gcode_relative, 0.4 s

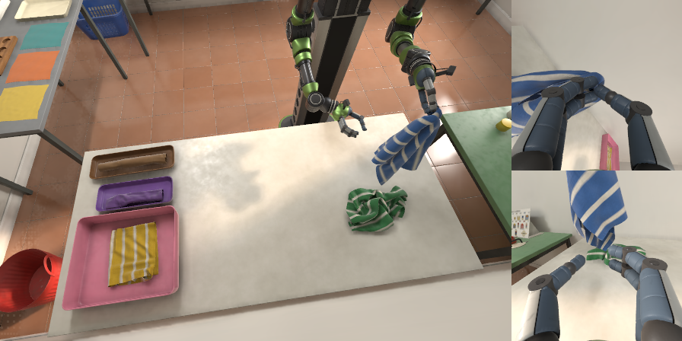R 464 -48 183, 91 42 -7, 42 -91 0, 33, tips 0 -25 146, 12 25 147, -12 25 146. L 589 49 449, 98 -8 -20, 12 -52 84, 0, tips 0 5 142, 12 -7 145, -12 -5 143. Base. Camera 1014 -570 1057, -44 5 -90, 15 99 -1

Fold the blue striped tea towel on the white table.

T1 G91 G1 X8.5 Y2.9 Z8.4 A0.9 B-2.3 C-2.7 S31.9
T1 M100 (index) 0.0 -1.1 0.0
T1 M100 (middle) 0.0 -1.0 -0.1
T2 G91 G1 X9.1 Y-5.1 Z12.6 A-11.2 B6.2 C5.7 S0.0
